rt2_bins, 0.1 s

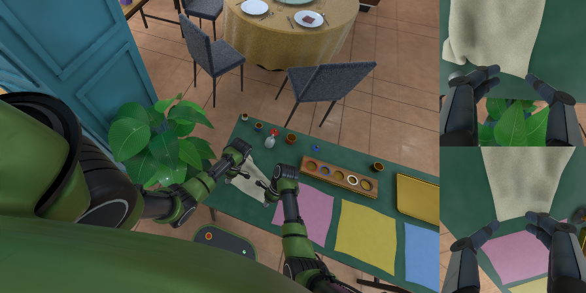R 396 -107 57, 16 -3 -99, 97 -17 16, 42, tips 0 -30 146, 12 29 146, -12 29 146. L 433 90 57, 15 -3 -99, -97 17 -16, 42, tips 0 30 145, 12 -29 146, -12 -29 147. Base. Head 22 62. Camera 93 24 1004, 44 18 -88, 37 -93 0

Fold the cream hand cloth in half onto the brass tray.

0 129 129 127 128 130 129 170 128 128 128 128 128 128 128 128 128 129 128 127 129 129 129 171 128 128 128 128 128 128 128 128 128 128 128 128 128 128
